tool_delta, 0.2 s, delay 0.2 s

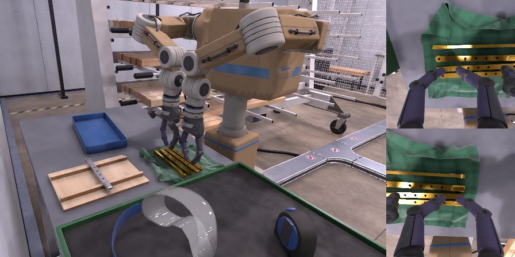R -69 415 874, -3 100 -2, -60 0 80, 20, tips 0 -19 146, 0 18 147. L 9 415 768, -4 100 -2, -60 0 80, 20, tips 0 18 146, 0 -18 146. Base. Camera 459, 2 37 93, 100 -5 0

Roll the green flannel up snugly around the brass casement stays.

R541494508500504502501t500500500i500500500 L543494509500503502501t500501500i500500500 B500500500
